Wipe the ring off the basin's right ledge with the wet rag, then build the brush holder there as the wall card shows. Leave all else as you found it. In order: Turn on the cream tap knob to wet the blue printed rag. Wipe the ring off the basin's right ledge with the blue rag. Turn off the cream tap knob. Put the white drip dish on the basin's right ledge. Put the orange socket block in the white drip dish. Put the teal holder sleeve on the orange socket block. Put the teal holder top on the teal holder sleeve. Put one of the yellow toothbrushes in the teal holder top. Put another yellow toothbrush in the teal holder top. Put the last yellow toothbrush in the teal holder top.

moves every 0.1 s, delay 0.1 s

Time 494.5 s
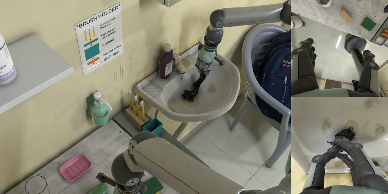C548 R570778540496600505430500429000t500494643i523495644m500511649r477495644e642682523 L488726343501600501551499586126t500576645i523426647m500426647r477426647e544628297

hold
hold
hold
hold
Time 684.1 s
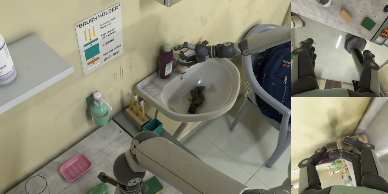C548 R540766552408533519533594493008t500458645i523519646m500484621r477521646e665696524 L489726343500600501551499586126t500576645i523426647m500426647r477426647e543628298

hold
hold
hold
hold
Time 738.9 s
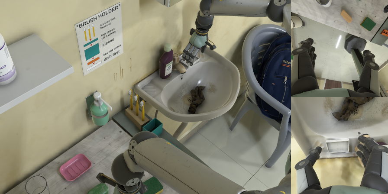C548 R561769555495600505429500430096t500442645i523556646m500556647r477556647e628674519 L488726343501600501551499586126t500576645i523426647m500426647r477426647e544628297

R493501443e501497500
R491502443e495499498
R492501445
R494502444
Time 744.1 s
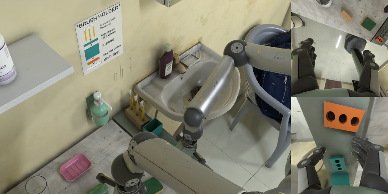C548 R540806431495600505429500430069t500454645i523540646m500541646r477541647e583694476 L488726343501600501551499586126t500576645i523426647m500426647r477426647e544629298

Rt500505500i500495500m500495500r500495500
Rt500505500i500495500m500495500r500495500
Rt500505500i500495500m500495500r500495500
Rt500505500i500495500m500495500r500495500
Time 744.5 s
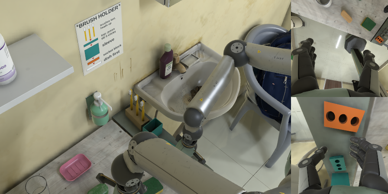C548 R540806431495600505429500430059t500459645i523535646m500535647r477535647e583694476 L488726343501600501551499586126t500576645i523426647m500426647r477426647e544629298

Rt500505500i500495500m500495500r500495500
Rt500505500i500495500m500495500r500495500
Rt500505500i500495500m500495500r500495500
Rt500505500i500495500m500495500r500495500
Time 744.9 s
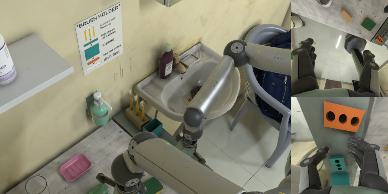C548 R540806431495600505429500430048t500464645i523529647m500530647r477530647e583694476 L488726343501600501551499586126t500576645i523426647m500426647r477426647e544629298

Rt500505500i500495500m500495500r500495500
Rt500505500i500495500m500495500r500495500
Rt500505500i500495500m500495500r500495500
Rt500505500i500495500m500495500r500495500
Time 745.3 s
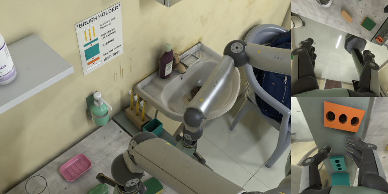C548 R540806431495600505429500430038t500469645i523524646m500524647r477524647e583694476 L488726343501600501551499586126t500576645i523426647m500426647r477426647e544629298

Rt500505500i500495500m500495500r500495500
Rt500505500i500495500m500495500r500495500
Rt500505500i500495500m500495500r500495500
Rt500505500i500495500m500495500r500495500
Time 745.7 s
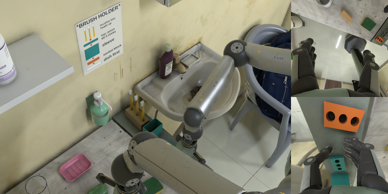C548 R540806431495600505429500430027t500474645i523518646m500519647r477518647e583694476 L488726343501600501551499586126t500576645i523426647m500426647r477426647e544629298

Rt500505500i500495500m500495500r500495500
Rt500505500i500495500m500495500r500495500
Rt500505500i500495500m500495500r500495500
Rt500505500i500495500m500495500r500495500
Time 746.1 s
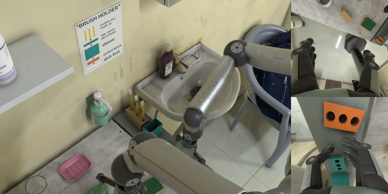C548 R540806431495600505429500430016t500479645i523513647m500513647r477513647e583694476 L488726343501600501551499586126t500576645i523426647m500426647r477426647e544629298

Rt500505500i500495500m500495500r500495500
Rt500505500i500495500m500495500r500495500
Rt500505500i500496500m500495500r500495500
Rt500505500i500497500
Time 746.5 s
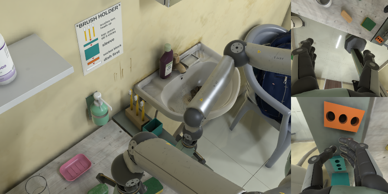C548 R540806431495600505429500430005t500484645i523507647m500508647r477507647e583694476 L488726343501600501551499586126t500576645i523426647m500426647r477426647e544629298

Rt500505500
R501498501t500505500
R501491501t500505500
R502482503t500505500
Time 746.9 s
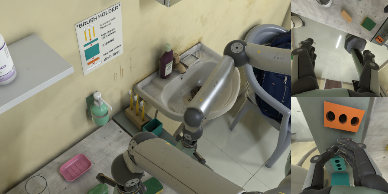C548 R540805431495600505429500430000t500489645i523504647m500505647r477504647e583694476 L488726343501600501551499586126t500576645i523426647m500426647r477426647e544629298

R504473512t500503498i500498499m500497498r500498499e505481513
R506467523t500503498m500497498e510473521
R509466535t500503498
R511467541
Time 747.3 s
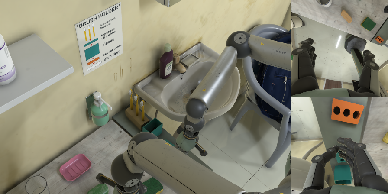C548 R541795436495600505428500430000t500491645i523503646m500506647r477503646e585686483 L488726343501600501551499586126t500576645i523426647m500426647r477426647e544628298

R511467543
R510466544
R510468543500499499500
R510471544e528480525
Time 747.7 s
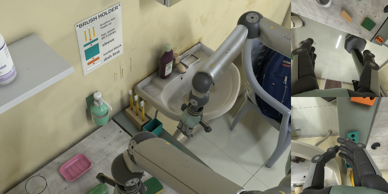C548 R545781455495600505429500430000t500491645i523503646m500506647r477502646e596676497 L488726343501600501551499586126t500576645i523426647m500426647r477426647e544628297

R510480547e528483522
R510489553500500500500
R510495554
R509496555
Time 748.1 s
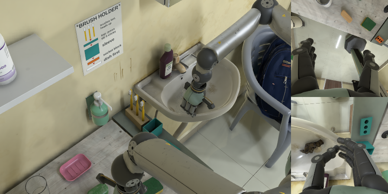C548 R549772475495600505429500429000t500491645i523503646m500506647r477502646e609669508 L488726343501600501551499586126t500576645i523426647m500426647r477426647e544628297

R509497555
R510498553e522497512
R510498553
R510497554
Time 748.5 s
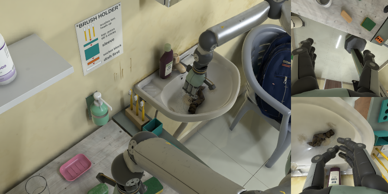C548 R553771499495600504429500429000t500491645i523503646m500506647r477502646e621668515 L488726343501600501551499586126t500576645i523426647m500426647r477426647e544628297

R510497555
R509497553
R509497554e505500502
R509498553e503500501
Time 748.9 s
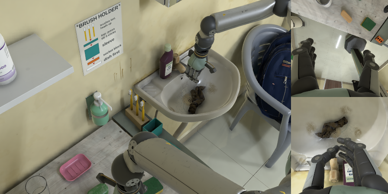C548 R556770523495600505429500429000t500491645i523503646m500506647r477502646e629669518 L488726343501600501551499586126t500576645i523426647m500426647r477426647e544628297

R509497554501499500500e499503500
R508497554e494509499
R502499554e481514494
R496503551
